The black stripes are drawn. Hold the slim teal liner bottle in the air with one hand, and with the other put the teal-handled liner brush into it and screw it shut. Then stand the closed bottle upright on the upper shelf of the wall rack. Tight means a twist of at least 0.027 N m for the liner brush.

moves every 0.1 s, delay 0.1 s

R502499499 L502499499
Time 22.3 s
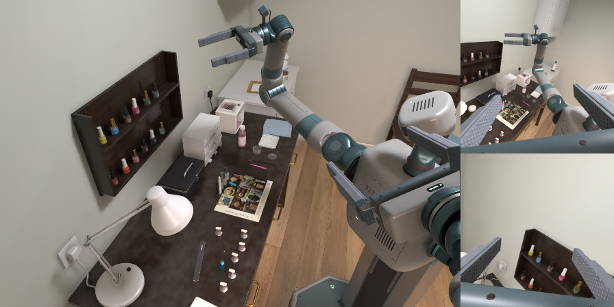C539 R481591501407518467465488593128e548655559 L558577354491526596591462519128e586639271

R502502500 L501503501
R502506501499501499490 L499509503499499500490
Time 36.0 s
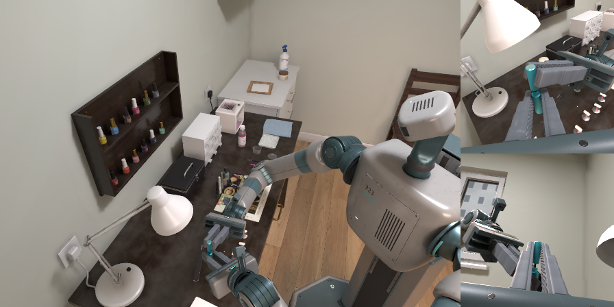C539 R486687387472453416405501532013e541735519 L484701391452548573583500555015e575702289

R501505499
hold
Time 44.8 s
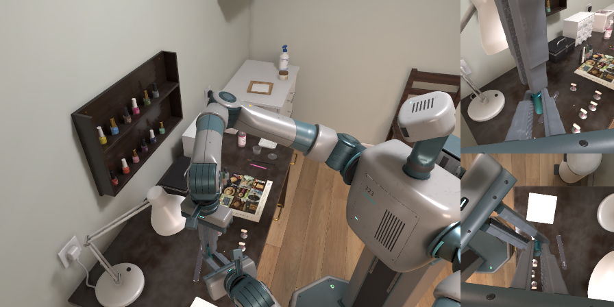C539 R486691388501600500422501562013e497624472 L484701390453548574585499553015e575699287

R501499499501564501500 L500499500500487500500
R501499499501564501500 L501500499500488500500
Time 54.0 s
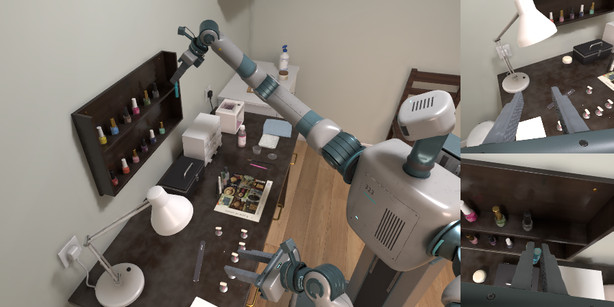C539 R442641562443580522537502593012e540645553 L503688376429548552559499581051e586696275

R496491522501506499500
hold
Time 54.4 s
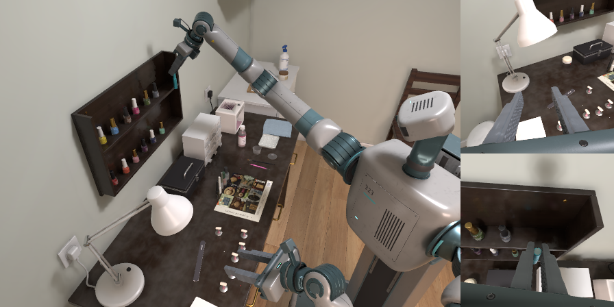C539 R440638570446580526544500590012e538642551 L503688376429548552559499581051e586696275

hold
hold
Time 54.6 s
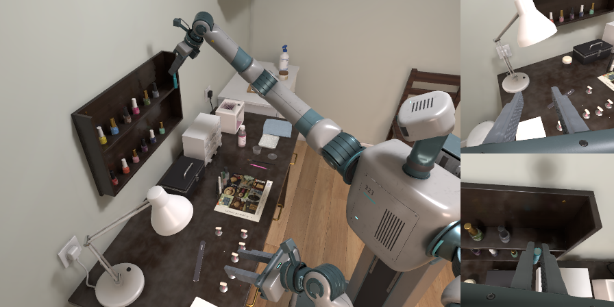C539 R440638570446580526544500590012e538642551 L503688376429548552559499581051e586696275

hold
hold
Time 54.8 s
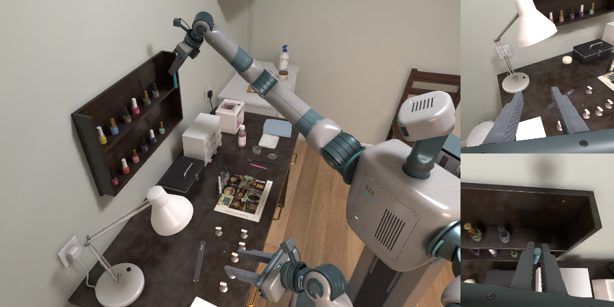C539 R440638570446580526544500590012e538642551 L503688376429548552559499581051e586696275

hold
hold
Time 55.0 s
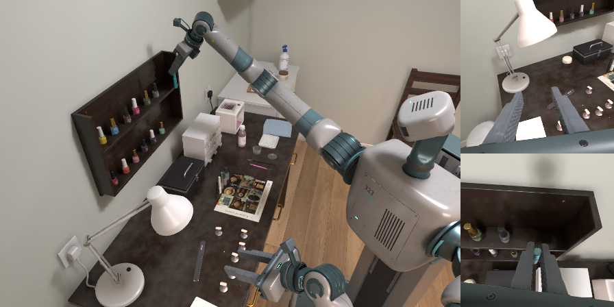C539 R440638570446580526544500590012e538642551 L503688376429548552559499581051e586696275

R496498501
R490499504
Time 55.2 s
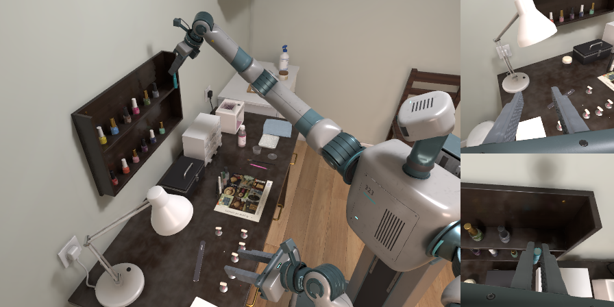C539 R440638570446580526544500590012e538642551 L503688376429548552559499581051e586696275

R479501509
R473503512501500501500
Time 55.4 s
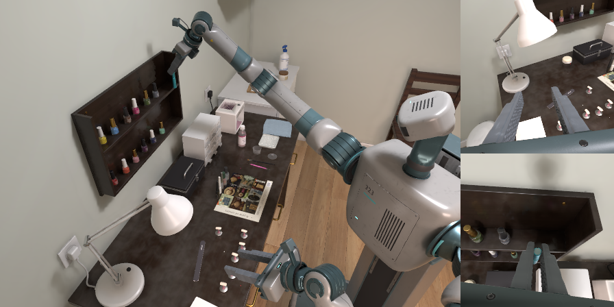C539 R438638571446580526544500590012e537639549 L503688376429548552559499581051e586696275

R473503512
R479504510
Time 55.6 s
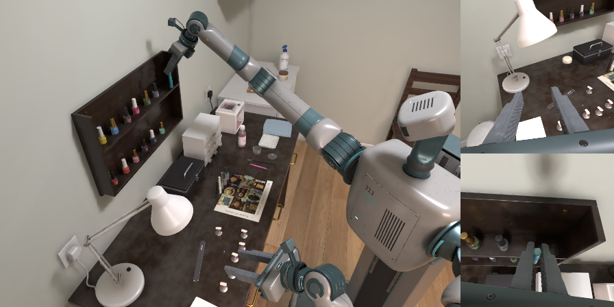C539 R432639573447581526543500590012e534637546 L503688376429548552559499581051e586696275

R488504506
R495505503
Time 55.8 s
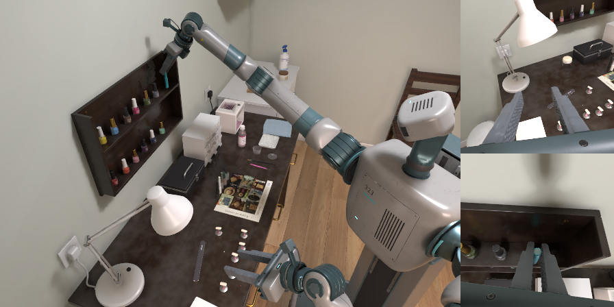C539 R428640575446580526544500590012e533636545 L503688376429548552559499581051e586696275

R500506501
R501506500
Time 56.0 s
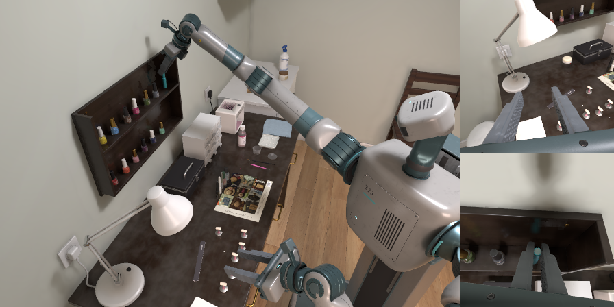C539 R427641576446580526544500590012e533637545 L503688376429548552559499581051e586696275

hold
R502501499
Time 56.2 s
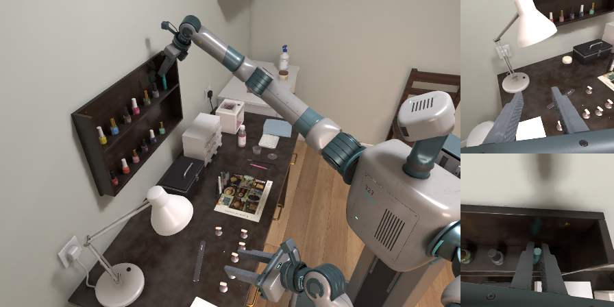C539 R427643576446580527544500590012e533637546 L503688376429548552559499581051e586696275

hold
R502499499
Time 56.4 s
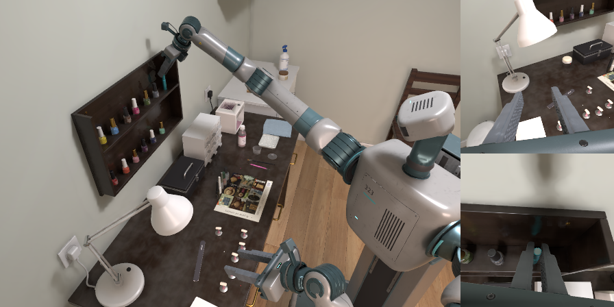C539 R427643576446580526544500590012e533638546 L503688376429548552559499581051e586696275

hold
hold
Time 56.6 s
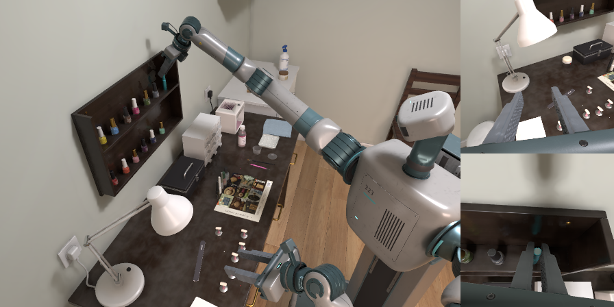C539 R427643576446580526544500590012e533638546 L503688376429548552559499581051e586696275

R502499499
R502500499500500500517
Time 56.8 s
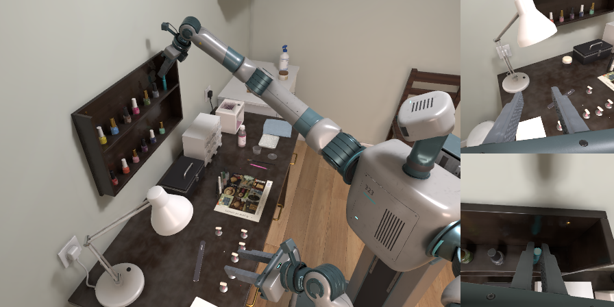C539 R427643576446580526544500590012e533638546 L503688376429548552559499581051e586696275

hold
hold
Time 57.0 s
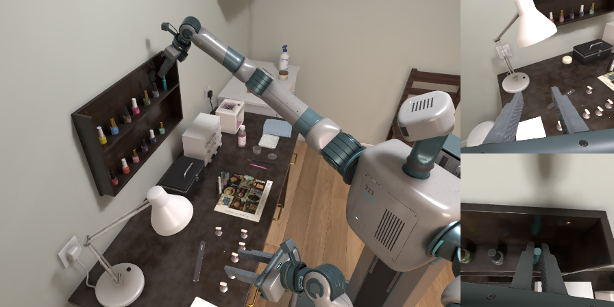C539 R427643576446580526544500590029e533638546 L503688376429548552559499581051e586696275

hold
R503497499
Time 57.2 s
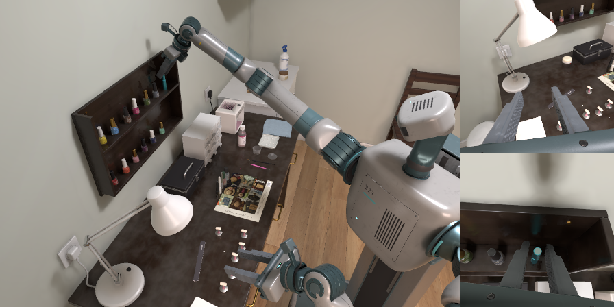C539 R427644576446580526544500590029e533638546 L503688376429548552559499581051e586696275

R505494498
R509488496
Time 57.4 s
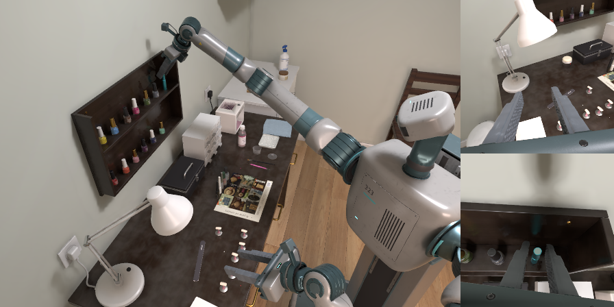C539 R427643575446580526544500590029e533638546 L503688376429548552559499581051e586696275

R517480492
R526475488500500501510
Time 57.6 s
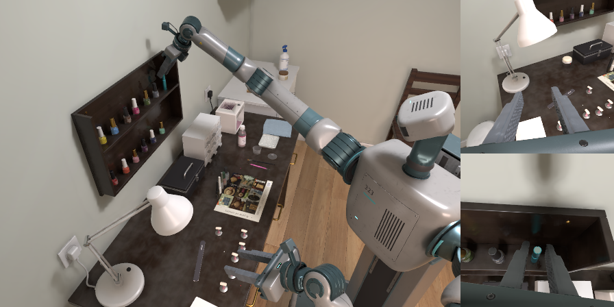C539 R429641574446580526544500590029e534637546 L503688376429548552559499581051e586696275

R536477484501500502500
R542484481501500503508
